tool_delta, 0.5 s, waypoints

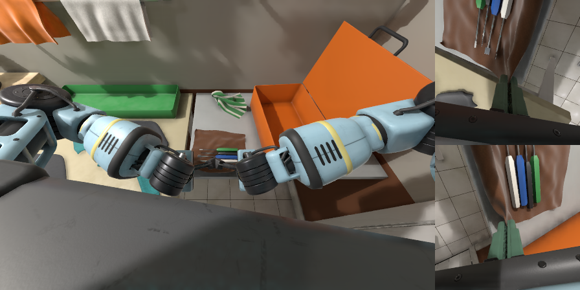R 86 471 208, 3 89 45, -3 -45 89, 3. L -95 473 205, -1 90 44, 1 44 -90, 3. Base. Head 9 57. Camera 1309, 0 84 54, 100 0 0

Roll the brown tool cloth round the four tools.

R498534492525496499497 L501467493476500500502 E500500
